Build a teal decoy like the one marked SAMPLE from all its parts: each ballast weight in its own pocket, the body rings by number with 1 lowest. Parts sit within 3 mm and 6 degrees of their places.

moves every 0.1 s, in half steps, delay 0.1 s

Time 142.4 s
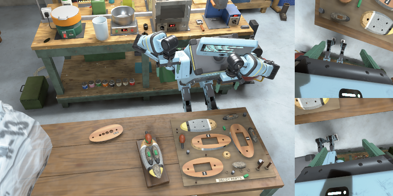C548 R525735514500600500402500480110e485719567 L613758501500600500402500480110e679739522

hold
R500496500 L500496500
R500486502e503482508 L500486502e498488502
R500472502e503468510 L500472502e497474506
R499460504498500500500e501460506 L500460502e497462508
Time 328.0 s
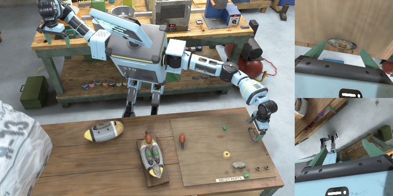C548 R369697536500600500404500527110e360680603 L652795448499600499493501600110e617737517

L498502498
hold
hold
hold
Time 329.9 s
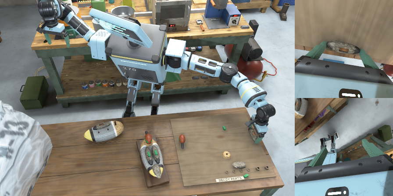C548 R369697536500600500404500527110e360680603 L652802447500600498492502600105e616738516

L490468501500496500500
L461468505500490500500
L430474508500482500500
L408480509500478500500
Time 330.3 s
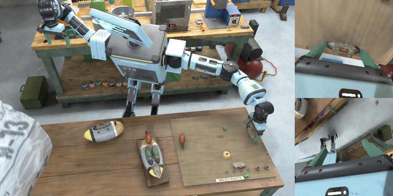C548 R369697536500600500404500527110e360680603 L644796448500600498485502599105e619736522

L396486510500474500500
L391490511500474500500
L391490511500474502500
L391490511502474502500
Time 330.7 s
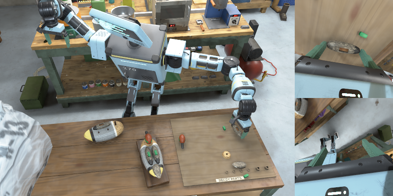C548 R369697536500600500404500527110e360679603 L620793450501600498466502594105e621734529

L391490511502474502500
L389490511500474502500
L387490510500474500500
L389490511502474500500
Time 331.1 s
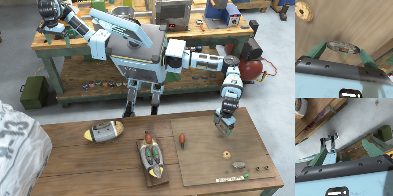C548 R369697536500600500404500527110e360679603 L600791453501600498450502587105e621734529

L390490509502474502500
L390490509500474502500
L390490507500476500500
L390490507502476500500
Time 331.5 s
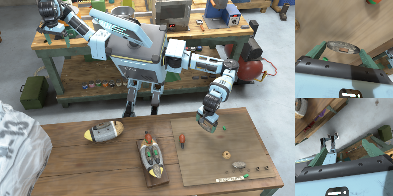C548 R369697536500600500404500527110e360679603 L576788455501600498434502575105e619735522

L390490505502474502500e471506435
L393490503500474502500e465500432
L393488501500474500500
L393490501500474500500
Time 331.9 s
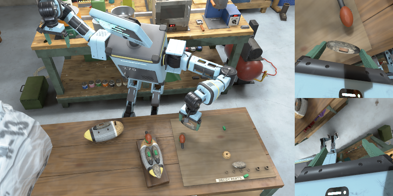C548 R369697536500600500404500528110e360679603 L551786456501600499421501561105e612737508

L391490501500476502500
L391490499500476502500
L391490497500474500500e425498427
L390490495500474500500e419494430
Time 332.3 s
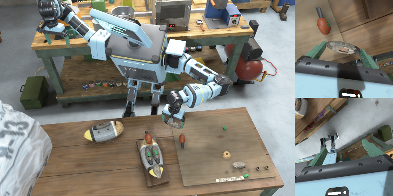C548 R369697536500600500404500527110e360679603 L525783456501600500410501543105e595738487

L390488495500474502500e412494435
L392490495500474502500
L390488493500474502500
L392490491500476500500
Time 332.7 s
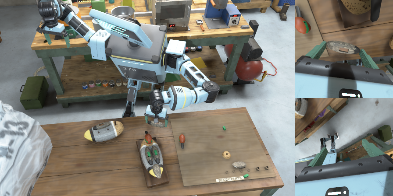C548 R369697536500600500404500527110e360680603 L503781455500600500403500526105e580737477

L392490489500476500500
L391490489498474502500e399488472
L391488489498474502500e398484480
L392488489498476502500e395486487
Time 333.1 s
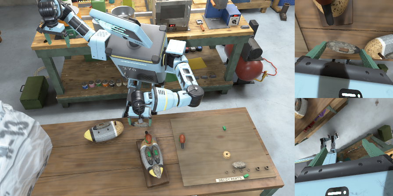C548 R369697536500600500404500527110e360680603 L479779453500600500400500507105e557736468

L392490489500476502500e394490493
L391490489500474502500e391490501
L391490489500474500500e389490511
L391488489498474502500e386486518
